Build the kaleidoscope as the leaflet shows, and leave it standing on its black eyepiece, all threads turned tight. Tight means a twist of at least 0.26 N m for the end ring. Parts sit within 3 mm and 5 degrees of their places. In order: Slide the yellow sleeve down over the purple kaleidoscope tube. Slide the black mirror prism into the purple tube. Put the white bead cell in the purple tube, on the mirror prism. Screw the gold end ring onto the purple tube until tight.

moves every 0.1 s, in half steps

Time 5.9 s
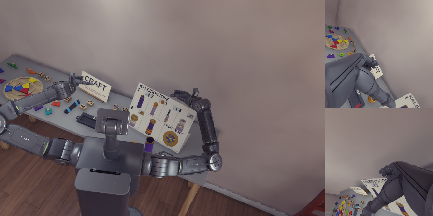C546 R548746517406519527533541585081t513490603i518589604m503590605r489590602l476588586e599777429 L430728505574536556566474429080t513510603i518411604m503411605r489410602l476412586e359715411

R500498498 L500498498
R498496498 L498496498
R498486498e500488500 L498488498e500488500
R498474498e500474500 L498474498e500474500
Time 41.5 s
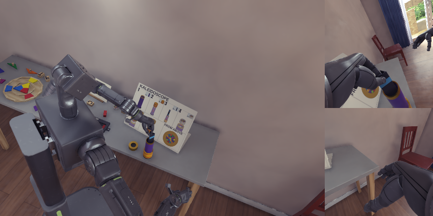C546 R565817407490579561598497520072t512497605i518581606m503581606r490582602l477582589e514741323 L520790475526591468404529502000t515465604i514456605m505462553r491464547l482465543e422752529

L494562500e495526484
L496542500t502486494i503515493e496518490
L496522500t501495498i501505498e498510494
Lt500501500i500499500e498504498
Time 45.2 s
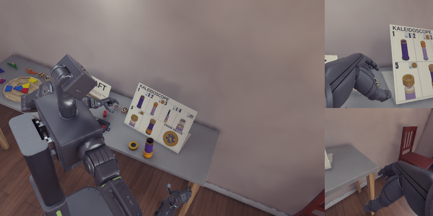C546 R565817406490579561598497520072t512497605i518581606m503581606r490582602l477582589e514741324 L462810540579561489469523408036t513494604i513427605m506463563r491466555l482467550e357768491

L431560620460430501500e527536471
L446560614464432503500e545542484
L470556595472444503500e554544492
L489548572480460501500
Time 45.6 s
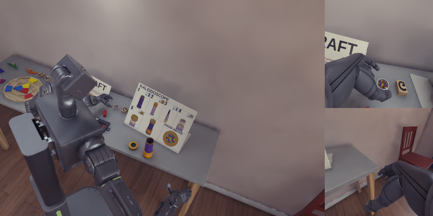C546 R565817407490579561598497520072t512497605i518581606m503581606r490582602l477582589e514741324 L454820559579561505504503400036t513494604i513427605m506463563r491466555l482467550e363773488

L501532540488478502500
L501516518
hold
hold
hold
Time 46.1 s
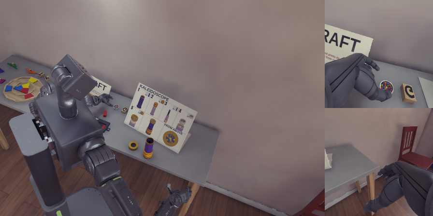C546 R565817407490579561598497520072t512497605i518581606m503581606r490582602l477582589e514741324 L454823562578562508511500401036t513494604i513427605m506463563r491466555l482467550e367776489

L506518502502498500500
L516536503
L524548503502498500500
L526546501t500496500i500504500
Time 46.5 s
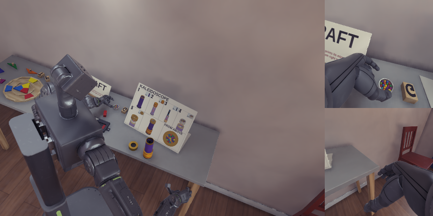C546 R565817407490579561598497520072t512497605i518581606m503581606r490582602l477582589e514741324 L457828563578562509512500401036t513494604i513427605m506463563r491466555l482467550e372779488

L522542501t500494500i500506500
L518536501t500494500
L512524502t500495500i500505500
Li500505500
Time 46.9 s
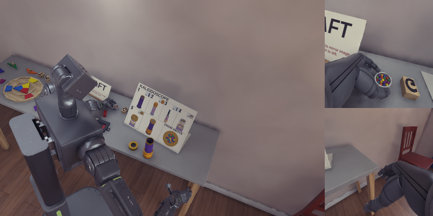C546 R565817407490579561598497520072t512497605i518581606m503581606r490582602l477582589e514741324 L461834563578562510512501401027t513488604i513433605m506463563r491466555l482467550e379783487

Lt500496500i500505500
Li500505500
Li500503500
Lt500492499i501508499m500500498r500500499l501500499
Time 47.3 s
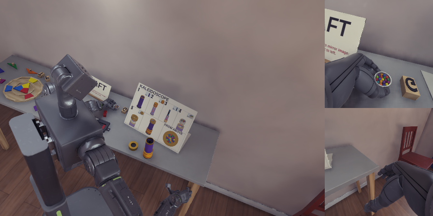C546 R565817406490579561598497520072t512497605i518581606m503581606r490582602l477582589e514741324 L461835564578562510512501401024t513487604i513436605m506463563r491466555l482467550e379783487

Lt500486498i501513497m500500497r500500497l501500498
Lt500485498i501514497
Lt501484497i502515497m500500497l501500498
L498496500r500500498l500500498
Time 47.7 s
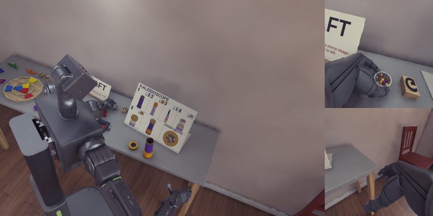C546 R565817406490579561598497520072t512497605i518581606m503581606r490582602l477582589e514741324 L461835564578562510512501401022t513486604i513438605m506463559r492466553l483467548e379783487

L498478498m500500497r500500498
L498456496i501515497r500500498l500500498
L499428482500502500500
L505410462500508500500m500500498r500500498l500499498
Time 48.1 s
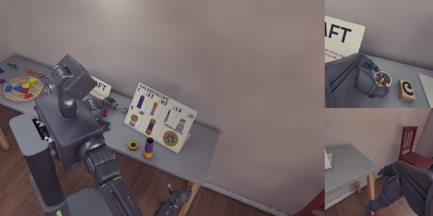C546 R565817407490579561598497520072t512497605i518581606m503581606r490582602l477582589e514741324 L461828563578562510512501401022t513485604i513437605m506463557r492466550l482467545e376781487

L519406431500520500500e437462514
L536412405500534498500
L552424388500544498500m500500498r500499498l500499499
L564432382498550500500
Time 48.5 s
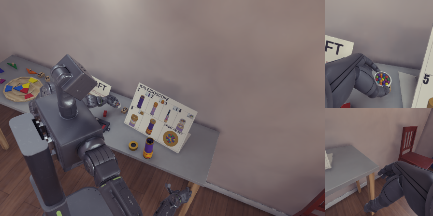C546 R565817406490579561598497520072t512497605i518581606m503581606r490582602l477582589e514741324 L466813549579562498496501400022t513485604i512437605m506463555r492466549l482466544e366775490

L572440381498552500500
L576444381498552500500e506466566
L580448381500550498500e524476565
L582452381500550498500t500485497m500499499r500499499l500500499
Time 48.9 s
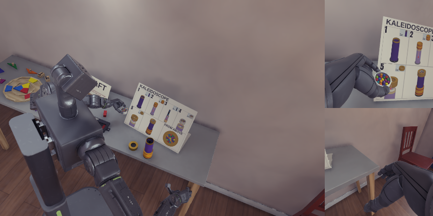C546 R565817407490579561598497520072t512497605i518581606m503581606r490582602l477582589e514741324 L479803527574562475468501405022t513485604i512437605m506463553r492465547l482465543e366770499

L586456383500548500500
L588458383500548500500
L592460383500548500500
L592464383500548500500
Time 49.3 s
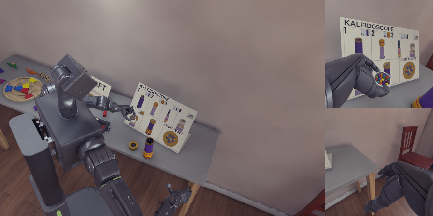C546 R565817407490579561598497520072t512497605i518581606m503581606r490582602l477582589e514741324 L494796507565562456443501418023t513485604i512437605m506462552r492465547l481465542e377771508

L594470383498546500500
L596476384498546500500
L598484386500548500500e629508521
L596492392500548500500e629500517
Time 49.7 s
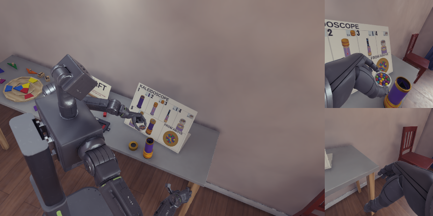C546 R565817407490579561598497520072t512497605i518581606m503581606r490582602l477582589e514741324 L511792486550562440423500436023t513485604i512437605m506462552r492465547l481465542e397774512

L577506415500542498500e608492514
L556516442500532498500e580488511
L529516471500520498500
hold
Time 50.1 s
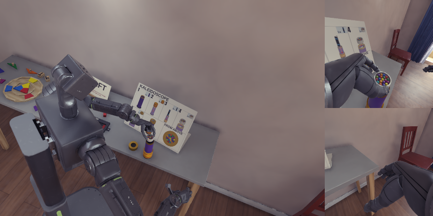C546 R565817406490579561598497520072t512497605i518581606m503581606r490582602l477582589e514741323 L521794474537562431412500453023t513485604i512437605m506462552r492465547l481465542e412772514

hold
hold
hold
L498508500
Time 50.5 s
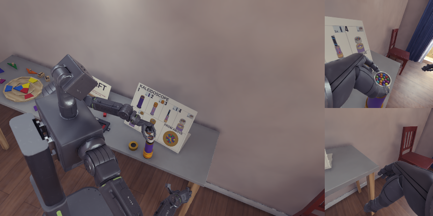C546 R565817406490579561598497520072t512497605i518581606m503581606r490582602l477582589e514741323 L522794474536562430411500455023t513485604i512437605m506462552r492465547l481465542e412772514

L498514500498500500500
L498520500
L498518500
L496518502
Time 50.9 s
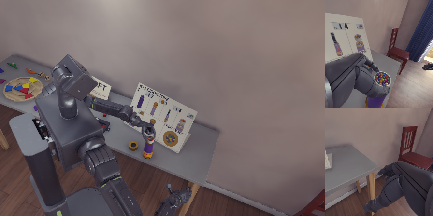C546 R565817406490579561598497520072t512497605i518581606m503581606r490582602l477582589e514741323 L522797473536561429411500455023t513485604i512437605m506462552r492465547l481465542e412773513

L496516502t501488498i501512498
Lt500496500i500504500
L498506500t500501500i500499500
Lt500501500
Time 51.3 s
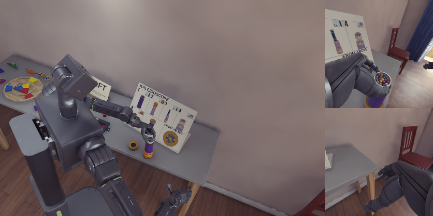C546 R565817406490579561598497520072t512497605i518581606m503581606r490582602l477582589e514741323 L522799474536561429411500455024t512487604i512436606m506462552r492465547l481465542e412773513

Lt500502500i500498500
Lt500502500i500498500
Lt500505500i500494500m500500502r500500501l500500501
Lt500506500i500494500m500501505r500501503l501502502
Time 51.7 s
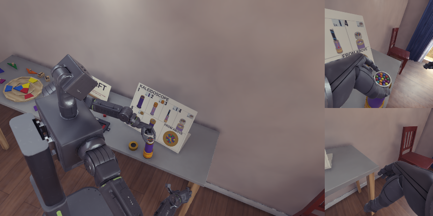C546 R565817406490579561598497520072t512497605i518581606m503581606r490582602l477582589e514741324 L522800474536561430411500455029t513489604i512433605m506462553r492465547l481465543e412773513

Lt500504500r500501506l500501503
Lm500500505r500501505l501501505
Lm500500505
L496498502r500500502
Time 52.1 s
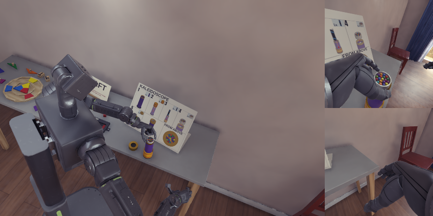C546 R565817406490579561598497520072t512497605i518581606m503581606r490582602l477582589e514741323 L522800473536561430411500455034t513493604i512429605m506463559r492466552l482467547e412773513

Lm500501503r500500502l500501502
Ll500500501
Lr500500502l500500501
Ll500500501
hold
R490498512502498500500 L496490504
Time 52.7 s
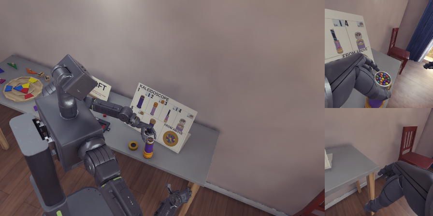C546 R565817406490579561598497520072t512497605i518581606m503581606r490582602l477582589e514741323 L522800474536561430411500455034t513493604i512429605m506464562r492466555l482467550e412773513

R477496531506496502500 L492474512
R458494562514490507500 L487458520
R440490596520482513500 L483450527
R426488619527474517500 L475458527504502500500
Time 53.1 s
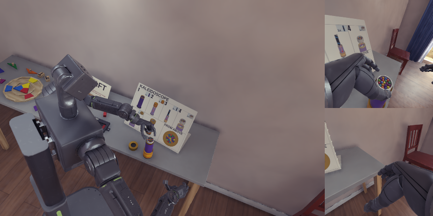C546 R559816415484574565597499525072t512497605i518581606m503581606r490582602l477582589e514744326 L520794476536561430411500454034t513493604i512429605m506464562r492466555l482467550e410771516

R419488629533468523500 L465472521510506502500
R415488631541468526500 L456490512524516505500
R415490631551472528500 L448502508542526508500
R411492631555480524500 L450512506556534512500
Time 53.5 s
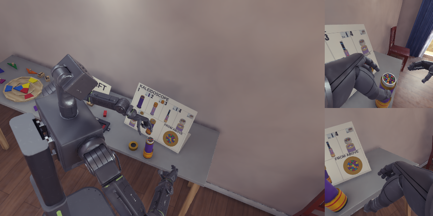C546 R545814438462554575591505542072t512497605i518581606m503581606r490582602l477582589e517753335 L513792480529571435408503461034t513493604i512429605m506464562r492466555l482467550e407765521

R409496627555492516500 L454524506563538516500
R416498611546500510500 L460538507565538522500
R431502585530504505500 L464554507565538526500
R452504556516504501500 L468576507563536528500
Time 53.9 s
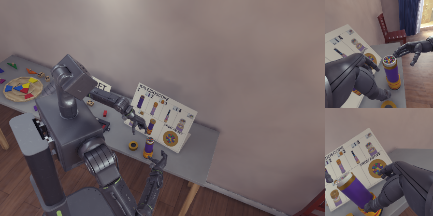C546 R531813458456529585589500546072t512497605i518581606m503581606r490582602l477582589e506772346 L506798482508592463401502484034t513493604i512429605m506464562r492466555l482467550e410760525

R475502529 L470600509561536530500
R492500510504502500500 L472606509553532526500e540508488
R498500500 L476598509543526520500
L484568507528516513500
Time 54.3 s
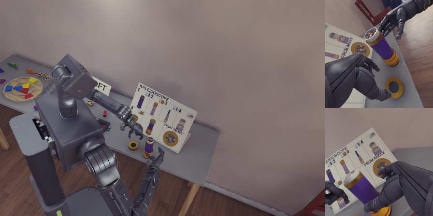C546 R528813462457525587589498545072t512497605i518581606m503581606r490582602l477582589e503776349 L500816484489599495401489502034t513493604i512429605m506464562r492466555l482467550e416761524

L490538504514508507500
hold
hold
hold
hold
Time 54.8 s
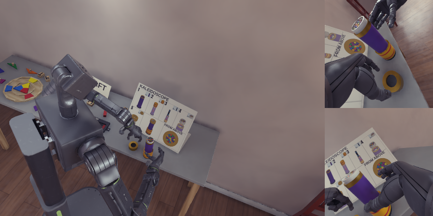C546 R528813462457525587589498545072t512497605i518581606m503581606r490582602l477582589e503776349 L499821485486599501401486505034t513493604i512429605m506464562r492466555l482467550e417762523

hold
hold
L500498498
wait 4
Lt500502500i501497500m499500503
Lt500507501i503491501m499495519
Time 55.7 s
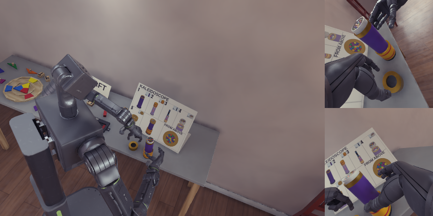C546 R528813462457525587589498545072t512497605i518581606m503581606r490582602l477582589e503776349 L499821485486599501401486505035t513494604i512428605m505464563r492466555l482467550e417762523

Lt500513500i505486500m499476537
Lt500514499i505487499m498456537
Lt500510498i505491498m499456523
Li503496499m502470506
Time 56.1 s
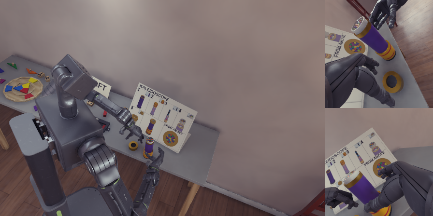C546 R528813462457525587589498545072t512497605i518581606m503581606r490582602l477582589e503776349 L499821485486599501401486505076t512508604i518413605m503426605r492466555l482467550e417762523

Lm502485500
hold
R496500502 L498502500t500498501i500503501m501503500
R489504516 L498520498t500493501i500505501
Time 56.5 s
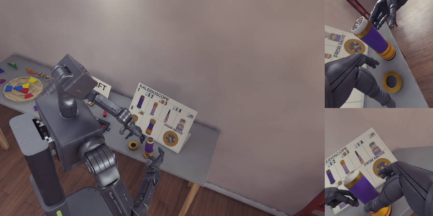C546 R528813462457525587589498545072t512497605i518581606m503581606r490582602l477582589e503776349 L499821485486599501401486505080t512510603i520412605m505412605r492466555l482467550e417762523

R481508531 L496538498500502498500t500496501
R476508545 L496550498t500496501i500505500m500505500
R472508553t500503500i500498500m500498500r500498500l500489503 L496552500i500504500m500505500
R472506555t500505500i500496500m500496500r500496500l500487503 L498550500i500504500m500505500
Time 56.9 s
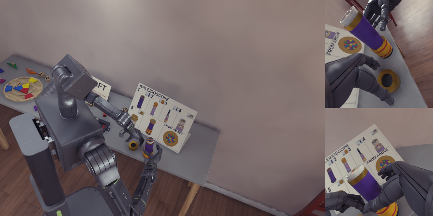C546 R524815469457525587589498545071t512497605i518581606m503581606r490582602l477580589e501779355 L499828485486599501401486506073t512505605i519419605m505420605r492466555l482467550e417765520

R470506553m500495500r500496500l500489502 L498542500t500499500i500504500m500505500
R472504549t500504500i500497500m500495500r500495500l500493501 L498528498t500498500i500504500m500505500
R474504543t500504500i500496500m500495500r500495500l500494500 Lt500498499i500504500m500505500
R483502531t500504500m500495500r500495500l500494500 Lt500497500i500504500m500505500
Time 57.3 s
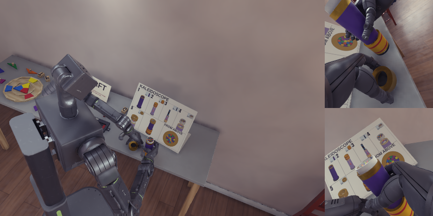C546 R520816478457525587589498545060t513503605i518576606m503575606r490576602l477567592e498783362 L499834485486599501401486506065t512502605i519424605m505426605r492466555l482467550e417767518

Rt500504500i500497500m500495500r500495500l500495500 Lt500497500i500504500m500505500
Rt500504500i500497500m500495500r500495500l500494500 Lt500496500i500504500m500505500
Rt500504500i500496500m500495500r500495500l500495500 Li501504500m500505500
Rt500499500m500495500r500495500l499495500 Lt500497500i501504500m500505500
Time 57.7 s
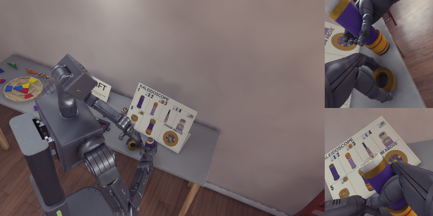C546 R519816480457525587589498545051t513507605i518572606m503569606r490570602l478560592e497784364 L499834485487599501401487506056t513499605i520429605m505431605r492466555l482467550e417767518

Ri500496500m500495500r500495500l499500500 Lt500501500i500504500m500500499
Ri500496500m500494500r500495500 Li500505500m500499500
Ri500496500m500494500r500495500 Lt500501500i500505500
Ri500495500m500494500r500495500 Lt501487500m500506499r500500499l500500499
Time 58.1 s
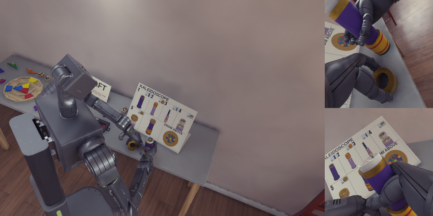C546 R519816480457525587589498545047t513505605i518567606m504562606r490563602l478560592e497784364 L499834485487599501401487506056t512501605i520433606m505431605r492466555l482467550e417767518

Ri500495500m500494500r500495500 Lt501473498i499509498m500513497r500500497l501500498
Ri500494500m500494500r500495500 Lt502463495i498515497m500516495
Ri500494500m500494500r500495500 Lt502466495i498516497l501500498
Ri500494500m500494500r500495500 Lt503465494i498519497m500518495r500500498l500500498
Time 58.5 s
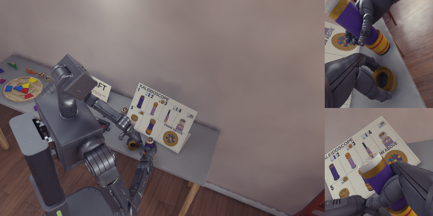C546 R519816480457525587589498545040t513505605i518560606m504554606r490557602l478560592e497784364 L499834485487599501401487506050t512496605i520432605m505433605r492466553l483467548e417767518

Ri500494500m500494500r500495500 Lt503466494r500500498l500500498
Ri500493500m500494500r500495500 Lr500500498l500500498
Ri500493500m500494500r500494500
Ri500493500m500494500r500494500 Lt503465494r500500498l500499498
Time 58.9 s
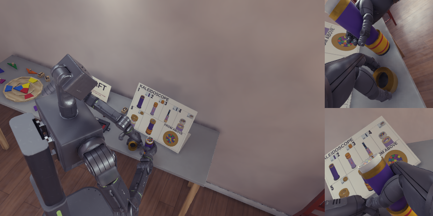C546 R519816480457525587589498545032t513505605i518552606m504547606r490551602l478560592e497784364 L499834485487599501401487506050t512496605i521433605m506434605r492466551l482467546e417767518

Ri500493500m500495500r500494500
Rt501515499i500494498m500497498r500493500l499499500
Rt501524497i499491496m500497497 Lm499517495r500499498l500499499
R498500500t501518499i499494497m500499498r500497499l500499500
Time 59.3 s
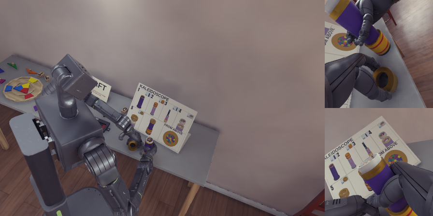C546 R519816480457525587589498545019t514512604i518547605m504542604r489545603l477560592e497784364 L499834485487599501401487506050t512496605i521433605m506434605r492466549l482466544e417767518

R498502500t500513499i499494497m500499499r501493497l500497500
R498504498t499513498i500493497m500499499r501492496
R500506498t499518497i500491497m500498499l500498500 L500496500r499499499l500499499
Rt500521496i500492497m500498499l500498500 L500478500
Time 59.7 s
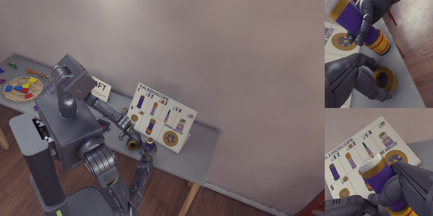C546 R519816480457525587589498545015t514515604i517544603m504540603r489544602l477559592e497784364 L499834485487599501401487506050t512496605i520433605m505434605r492465547l482465543e417767518

Rt500523494i499491496m500497498 L500452500
Rt500524494i499490496r501493497 L498414498
Rt499523494l500497500 L498382496e505460534
Rr502492496 L502358492500496500500e515452537
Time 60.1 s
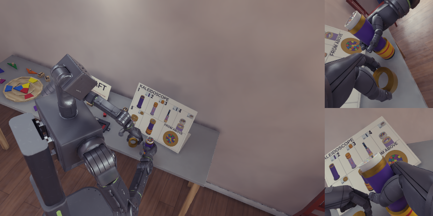C546 R519816480457525587589497545011t515518603i517544603m503538601r489543602l477559592e497784364 L499822485487599501401487506050t513496605i520433605m505434605r491464547l482464543e417763522

R498504498 L507346486500492502500e529446535
L515340483500486502500e553428536
Rt498521495r500494497l499497500 L521340477500480502500e575400539
L533344471498468502500e597376534
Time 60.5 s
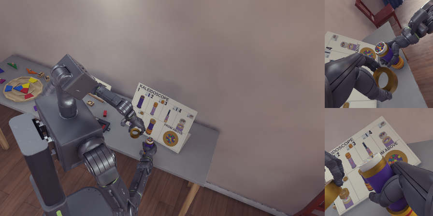C546 R519816480457526587589497545011t514518603i517544603m503538601r490543601l478558592e497784364 L501795482487599500401487499050t513496605i520433605m505434605r491464547l482464543e424752528

L543352466498456502500e617342520
L553374462498440502500e630312497
L561404462500428500500e631300469
L569452467502420500500e622334439
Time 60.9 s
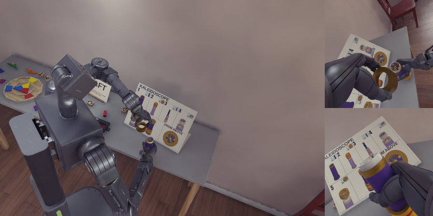C546 R519816480457525587589497545011t514518603i517544603m503538601r489543601l477557592e497784364 L510773476487599495406486468050t513496605i520433605m505434605r491464547l482464543e445723529

L573500469502426500500e613386414
Rt498521495i500492497l499497499 L563560478500452500500e589436419
L544606490500480498500e562484438
L522614501500500498500e537518461
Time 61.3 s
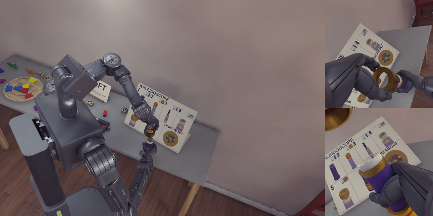C546 R519816480457525587589497545011t513518603i518544603m503538601r489543601l477557591e497784364 L521780472489599492422486439050t513496605i520433605m505434605r491464547l482464543e461708517

L506600506e519540483
L498564506e508534492
Le500520502
hold
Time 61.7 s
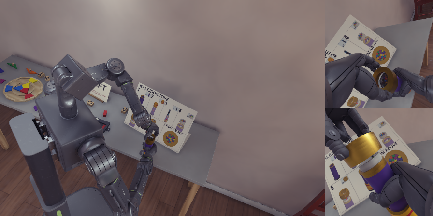C546 R519816480457525587589497545011t513518603i518544603m503538601r489543601l478557591e497784364 L522793473489599492421486441050t513496605i520433605m505434605r491464547l482464543e464713514

hold
Rt497521495i499493498m501498499
L500500500
L500508502
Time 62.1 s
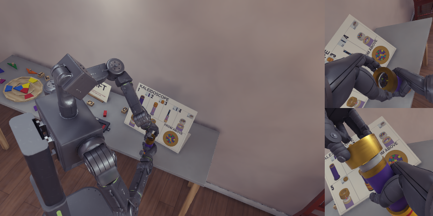C546 R519816480457525587589497545011t513518603i517545603m504538601r489543601l478557591e497783364 L522793473489599492420487441050t513496605i520433605m505434605r491464547l482464543e463713514

L502516506500500498500
L502520506
L500520504
L498518500
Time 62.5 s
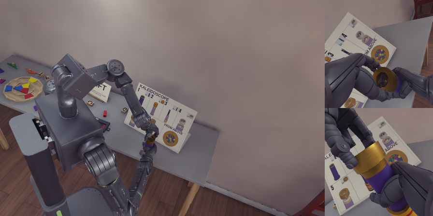C546 R519816480457525587589497545011t512518603i517545604m504537601r489543601l477557591e497783364 L522796474490599492420487441050t513496605i520433605m505434605r491464547l482464543e463715514

L498514500
L498510500
Rt499521495i500491496l498498500
hold
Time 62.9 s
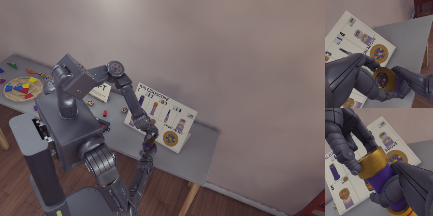C546 R519816480457525587589497545010t512518603i517544603m504537601r489543601l477557591e497783364 L522798473490599492420487441050t513496605i520433605m505434605r491464547l482464543e463717514

hold
Ri500494498l497497500 L500502500498508500500t503470496i498515497m500513497
L500502498498522500500t502474497i498513498m500512498
L502502498498548500500t502477498i498512498m500510498e477510525
Re500504500 L502502496500574498500t501478498i499511498
